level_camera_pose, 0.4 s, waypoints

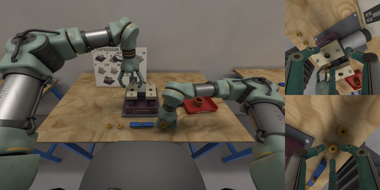R 119 489 261, 0 100 0, 0 0 -100, 46, tips 0 -31 147, 27 16 147, -26 15 146. L -59 330 419, 0 100 0, -1 0 100, 74, tips 0 45 147, 39 -22 147, -39 -23 147. Base. Head 0 45. Camera 530, 0 71 70, 100 0 0
R530622315500600500500500400046t500500500i500500500m500500500 L485582355500600500499500600074t500500500i500500500m500500500 B500500500 E500500

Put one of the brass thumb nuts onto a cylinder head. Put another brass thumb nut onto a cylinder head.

Ri499499499 L480580342500600500499500600048t500485498i486508498m514508498 E501499
